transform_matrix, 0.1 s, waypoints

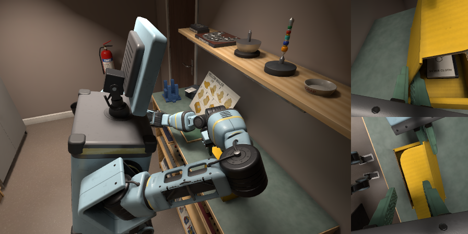R 420 -31 203, 14 14 -98, 99 -2 14, 44. L 503 25 98, 29 -80 -53, -87 1 -50, 6. Base. Camera 79 -664 848, 21 81 -55, 96 -27 -3
right matrix: 0.001 0.990 0.138 0.420 0.990 -0.020 0.137 -0.031 0.139 0.137 -0.981 0.203; gripper: 0.044
left matrix: -0.406 -0.865 0.294 0.503 -0.602 0.012 -0.798 0.025 0.687 -0.501 -0.526 0.098; gripper: 0.006
base: 0.000 0.000 0.000

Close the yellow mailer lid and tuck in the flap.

right matrix: 0.001 0.991 0.136 0.463 0.990 -0.020 0.141 -0.005 0.142 0.135 -0.981 0.207
left matrix: -0.401 -0.870 0.286 0.503 -0.601 0.014 -0.799 0.024 0.691 -0.492 -0.529 0.095; gripper: 0.000
base: 0.000 0.000 -0.001
